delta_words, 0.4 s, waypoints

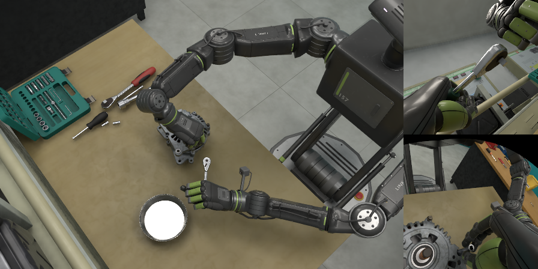R -41 1069 557, -1 100 -1, 96 1 -28, 3, tips 14 37 124, 23 56 125, 6 55 124, -10 43 56, -22 42 51. L -66 1055 372, -94 34 -4, 34 94 -7, 0, tips 26 -67 106, 21 -44 62, 5 -40 64, -10 -36 59, -18 -33 50. Camera 1968, -1 88 47, 100 1 0

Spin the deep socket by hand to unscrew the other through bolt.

R left 1 up 1 away 1 cw 34 open 8t500495500i500505500m500506500r500500500l501499500 L right 0 tipaway 0t501483485i499505499m500500499r499498498l502497499
